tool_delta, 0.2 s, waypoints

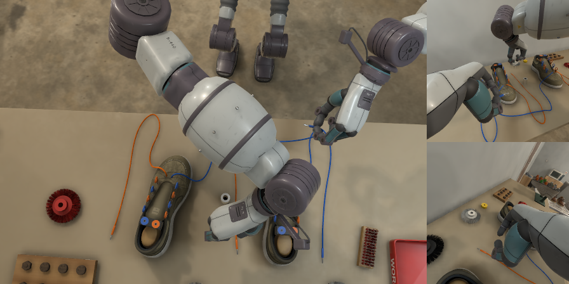R 33 913 33, 4 98 -18, -99 1 -14, 4, tips 25 41 133, 27 75 136, 9 54 93. L 234 875 277, -47 88 -10, 6 14 99, 0, tips 24 -48 133, 28 -66 136, 8 -56 79. Base. Camera 1023, -1 96 27, 100 1 0

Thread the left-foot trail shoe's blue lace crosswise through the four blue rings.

R492516447500503483499t500500500i500500500m500500500 L505499499500499500500t501496498i501505498m500500500 B500500500
